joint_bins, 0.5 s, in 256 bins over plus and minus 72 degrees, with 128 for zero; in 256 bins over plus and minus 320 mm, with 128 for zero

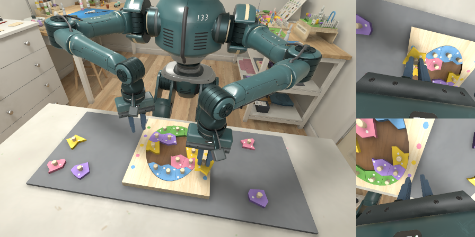R joints 93 30 -99 100 -89 82 -144, 448 -94 87, 0 0 -100, 57 -83 0, 24. L joints 90 28 -95 78 -89 85 -128, 540 139 87, 0 0 -100, 2 -100 0, 12. Torso joints 308. Base. Camera 885 113 529, -75 -12 -65, -19 98 4

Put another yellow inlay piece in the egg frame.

126 160 127 122 125 128 122 57 127 110 128 139 126 129 175 1 128 128 128 128
